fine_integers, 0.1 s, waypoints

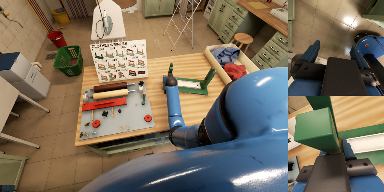R 597 -475 898, 64 -42 -64, -55 -83 0, 39. L 321 669 842, 0 0 -100, 0 -100 0, 94. Base. Head -25 57. Camera 94 -29 1619, 50 -23 -84, -42 -91 0
59670,-47455,89816,25301,-7580,11837,3900,32135,66945,84235,31413,1,-5,9400,0,0,0,-4293,9925

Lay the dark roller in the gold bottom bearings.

55836,-44850,93695,25370,-7582,11676,5800,32162,66965,84221,31415,1,-5,9400,-25,-39,-7,-4253,9928
